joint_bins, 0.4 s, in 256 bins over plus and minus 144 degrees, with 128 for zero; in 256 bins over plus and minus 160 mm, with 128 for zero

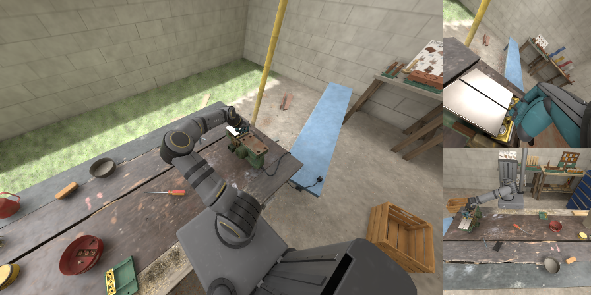R joints -18 67 -77 100 44 43 42, 389 -346 947, 0 0 -100, -25 -97 0, 0, tips 17 37 67, 14 41 105, 5 37 62. Torso joints 594. Base. Head -38 52. Camera -1 112 1560, 49 -39 -78, -62 -78 0

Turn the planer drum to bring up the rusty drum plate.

128 128 128 128 128 128 128 0 128 128 128 128 128 128 128 128 128 128 128 128 128 128 128
